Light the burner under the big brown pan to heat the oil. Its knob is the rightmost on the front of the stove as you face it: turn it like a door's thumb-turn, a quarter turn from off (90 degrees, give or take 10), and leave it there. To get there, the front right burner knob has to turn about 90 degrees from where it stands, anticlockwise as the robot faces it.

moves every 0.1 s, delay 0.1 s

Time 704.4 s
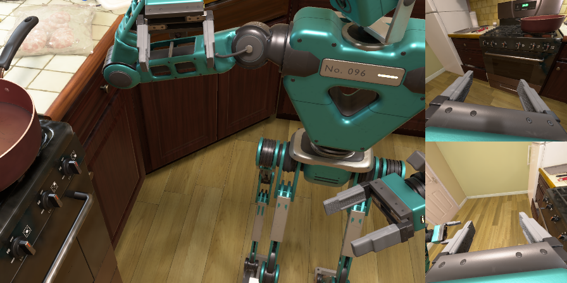C544 R488591386506535406400504495094e450635451 L554645346408528473481527594094e636689392

hold
R497502495500501501500
R492506486499501503500
R485511476497502505500
R480515468496504506500
R477520463495505508500
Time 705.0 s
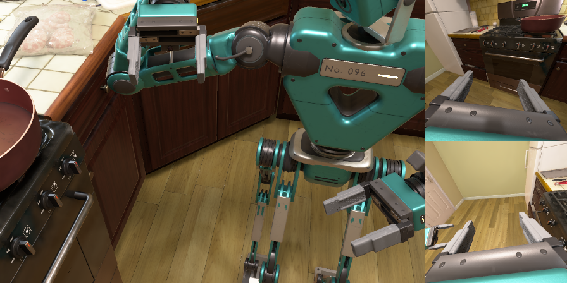C544 R483594378502532405400499497094e451639450 L554645346408528473481527594094e636689392

R474525461493505510500
R473529464489504510500
R473532468486504509500
R475535475484505508500e547560510
R477536482483505507500e555555517
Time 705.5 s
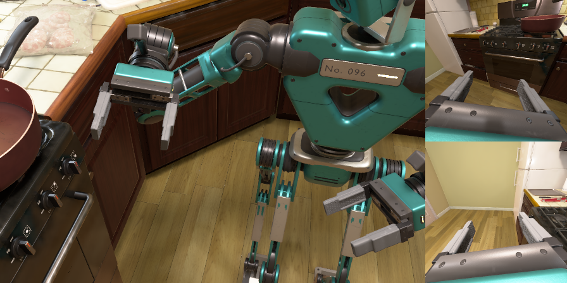C544 R468611358489510401402482509094e468669450 L554645346408528473481527594094e636689392

R479536490482503504500
R481535496481502501500
R483534502481503499500
R485531507481502497500
R487527510483502495500
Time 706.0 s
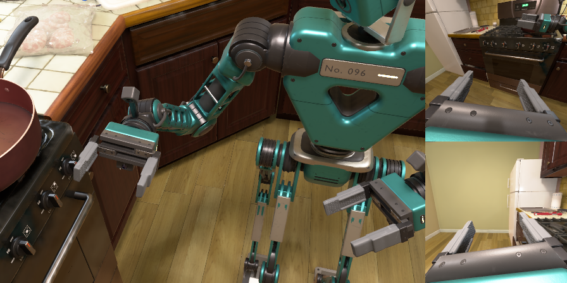C544 R459628356485479403403484519094e491684461 L554645346408528473481527594094e636689392

R486523511488503493500e516500519
R487520511490503492500e538518491
R490518512489503491500e550523478
R490519514490503488500e549518478
R489518514493504484500e535509489
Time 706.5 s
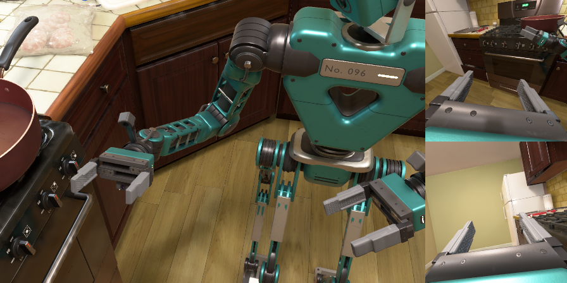C544 R452642363473460412404508526094e512690463 L554645346408528473481527594094e636689392

R489516512496505483500e517500506
R490513510500507483500e492490528
R492509508503507484500e459474550
R494506507504508485500e434457556
R494508505507509486500e435453540
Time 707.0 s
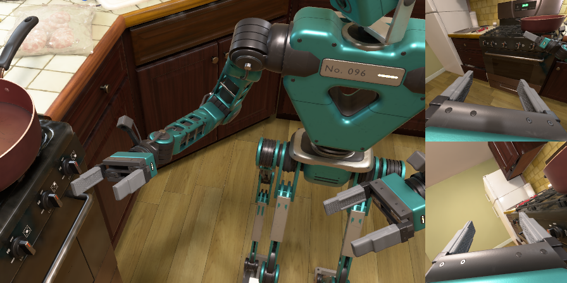C544 R447648368454470417413534536094e509685475 L554645346408528473481527594094e636689392

R495509504509511487500
R495508505510512488500
R496508506511512489500
R497509507511512490500
R497509509511513492460
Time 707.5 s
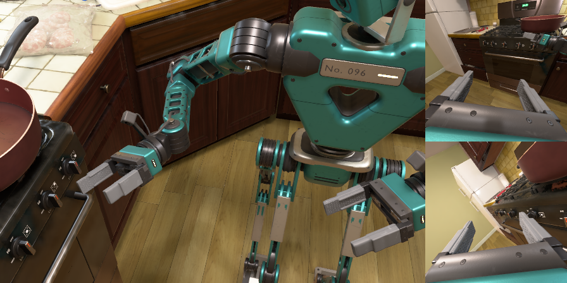C544 R445653371434497425432544559094e483666485 L554645346408528473481527594094e636689392

R498510511512514493460
R498512513512515495460
R498513515511516496460
R498514518510516497466
R498515521510516499500
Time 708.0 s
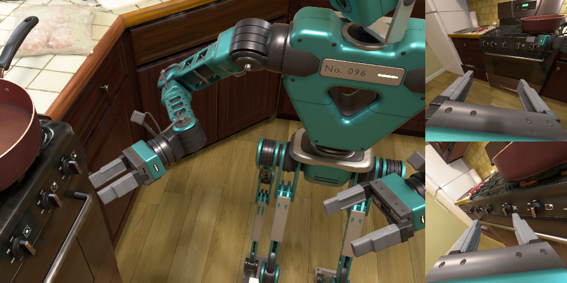C544 R444659378417519448456535583063e477667478 L554645346408528473481527594094e636689392

R496516524510517500500
R495517526509517501500
R495518528509517502500
R493518530509517503500
R490518531508517503500
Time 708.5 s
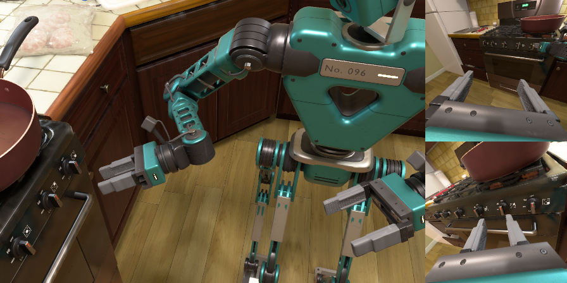C544 R442670394404524484488516598042e482673473 L554645346408528473481527594094e636689392

R488518531508517504500e515509503
R486516529508516504500e522514501
R485512525507514503500e522514499
R486509519506511503500e515510498
R488506514505508502500e506505497
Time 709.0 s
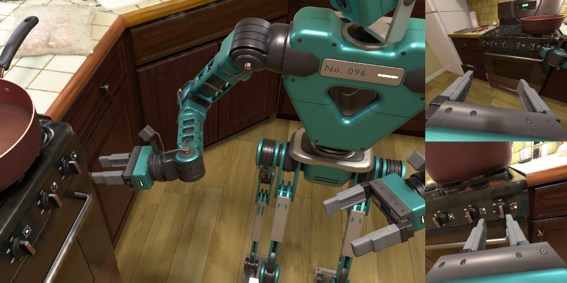C544 R435677407402518512513504599042e489678474 L554645346408528473481527594094e636689392

R492503509503505501500
hold
hold
hold
R493502500
R485504501500501500500
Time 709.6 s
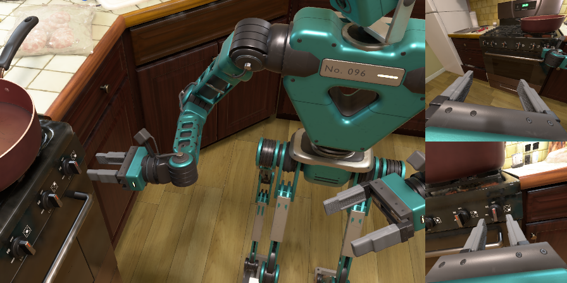C544 R432678411403516518519500598042e491679473 L554645346408528473481527594094e636689392

R481504502
R480504502
R482503503
R485503503500500500484
R489502502
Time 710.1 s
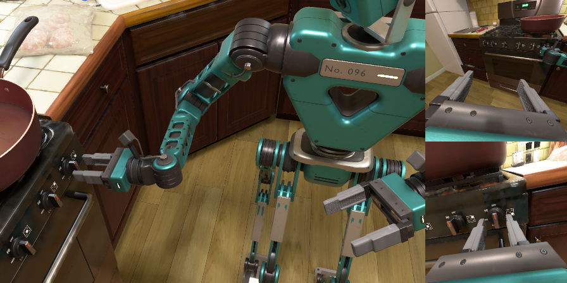C544 R423680412403516519520500598042e488678473 L554645346408528473481527594094e636689392

R492501501
hold
hold
R500500500500500500474
hold
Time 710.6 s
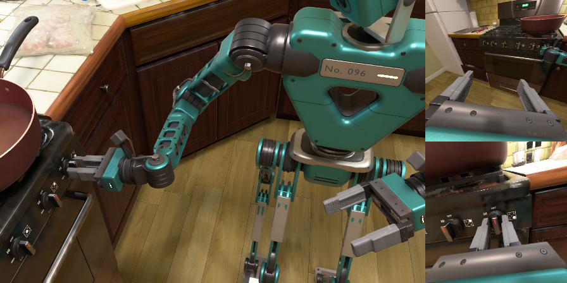C544 R419681412403516519520500598026e487677473 L554645346408528473481527594094e636689392

hold
hold
hold
hold
R501500500509499498500
R501500500519497496500
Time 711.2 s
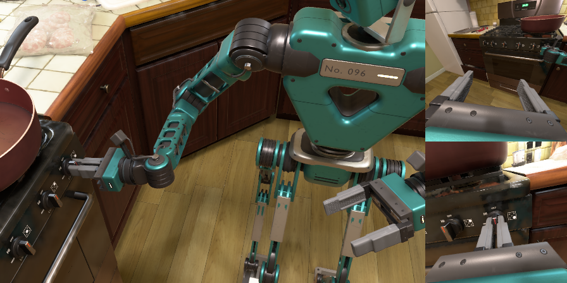C544 R419681412403516519520499598011e487677474 L554645346408528473481527594094e636689392

R500500500529495494500
R500500500537494493500
R500500500541493492500
R500500500543493491500
R500500500544493491500
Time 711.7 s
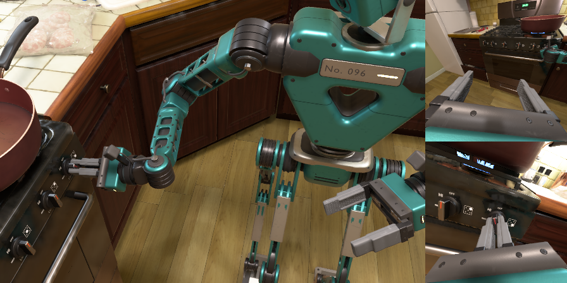C544 R419681412403516520508446584011e479670475 L554645346408528473481527594094e636689392

R500500500544493491500
R500500501541493492500
R500500501537494493500
R500500501528495494500
R500500501519497496500
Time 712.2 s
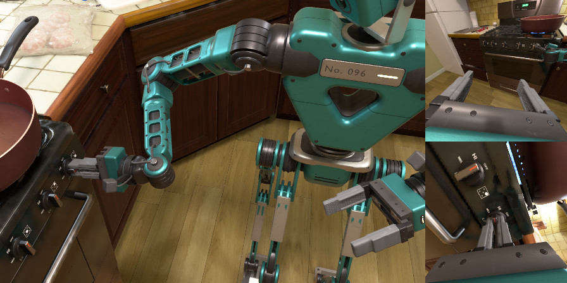C544 R419681412403516519487402516011e465656473 L554645346408528473481527594094e636689392

R500500501510498498500
hold
hold
R500500501500500500531
hold
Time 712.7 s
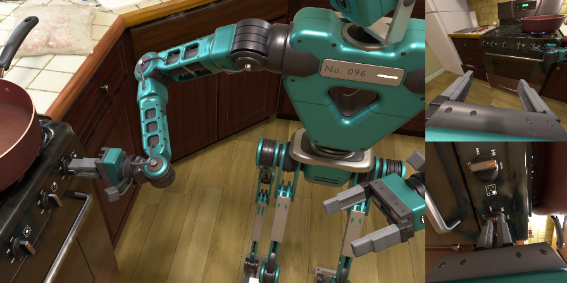C544 R419681412403516519484401503011e464655473 L554645346408528473481527594094e636689392

hold
hold
hold
hold
R501499499
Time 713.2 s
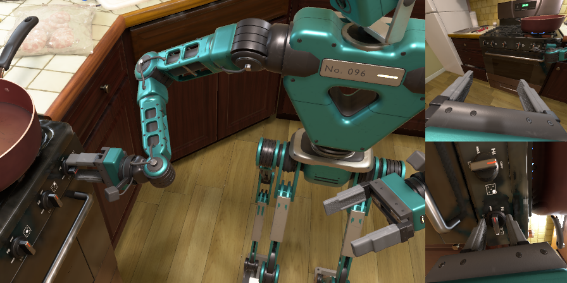C544 R419681412403516519484401503042e464655473 L554645346408528473481527594094e636689392

R507499498
R514498497
R522496493498498500500
R528495488495496501500
R531495483492493502500
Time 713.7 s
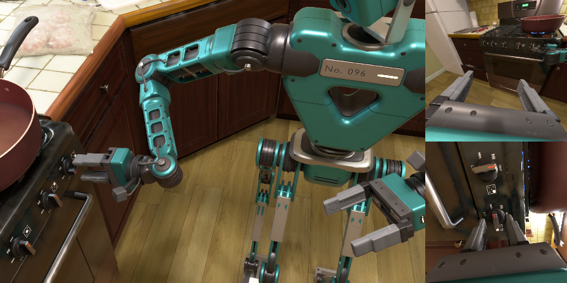C544 R426679410403516517484401505042e465658471 L554645346408528473481527594094e636689392

R530495481490491502500
R524496484492493502500
R517497489494495501500
R509498494
R503499498499499500500
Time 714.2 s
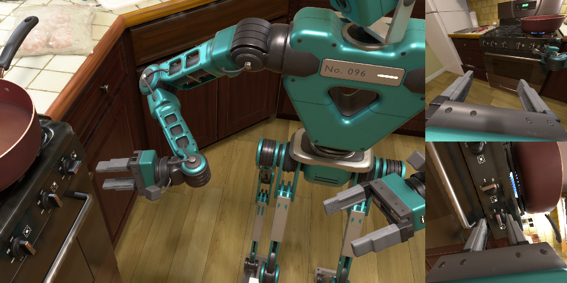C544 R439677402401515504486402516042e467661469 L554645346408528473481527594094e636689392

hold
hold
hold
hold
hold
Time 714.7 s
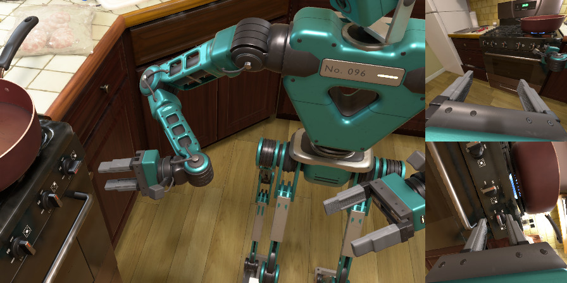C544 R440677402401515502486402517042e467662468 L554645346408528473481527594094e636689392

hold
hold
hold
hold
hold
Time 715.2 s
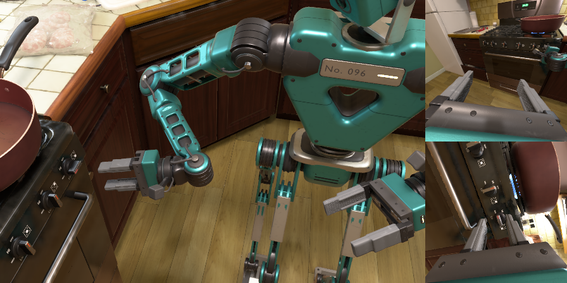C544 R440677402401515502486402517042e467662469 L554645346408528473481527594094e636689392

done
